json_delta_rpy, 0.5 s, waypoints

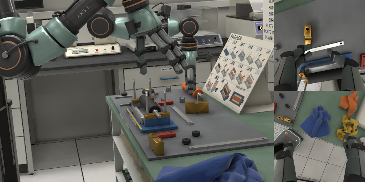R 486 -285 1135, 31 7 -95, 67 -72 17, 126, tips 0 -75 146, 12 74 147, -12 74 147. L 541 328 936, 1 0 -100, 2 -100 0, 40, tips 0 29 146, 12 -28 147, -12 -28 147. Base. Camera 578 -1346 1332, -14 96 -23, 99 13 -5

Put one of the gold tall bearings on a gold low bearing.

{"right": {"position": {"x": 4.3, "y": 8.8, "z": 0.3}, "rotation": {"roll": -0.5, "pitch": 0.3, "yaw": 0.0}, "thumb": {"thumb_x": 0.0, "thumb_y": 0.1, "thumb_z": 0.0}, "index": {"index_x": 0.0, "index_y": -0.1, "index_z": 0.1}, "middle": {"middle_x": 0.0, "middle_y": -0.1, "middle_z": 0.0}}, "left": {"position": {"x": 3.6, "y": 6.6, "z": -4.5}, "rotation": {"roll": -0.5, "pitch": 0.3, "yaw": 0.0}, "thumb": {"thumb_x": 0.0, "thumb_y": 0.3, "thumb_z": 0.1}, "index": {"index_x": 0.0, "index_y": 0.3, "index_z": 0.4}, "middle": {"middle_x": 0.0, "middle_y": 0.1, "middle_z": 0.1}}, "base": {"forward": 25.3, "left": 35.9, "turn_left": 0.6}}
